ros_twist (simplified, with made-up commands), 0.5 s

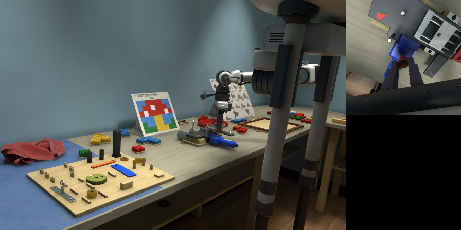R 527 -120 93, -1 0 -100, 70 -71 0, 20. Base. Camera -254 925 397, 71 -68 -20, -68 -73 7

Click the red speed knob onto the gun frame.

twist: {linear: {x: -0.001, y: 0.002, z: -0.031}, angular: {x: 0.01, y: -0.01, z: 0.00}}
gripper: {position: 0.000}
cmd_vel: {linear: {x: 0.000, y: 0.000}, angular: {z: 0.000}}
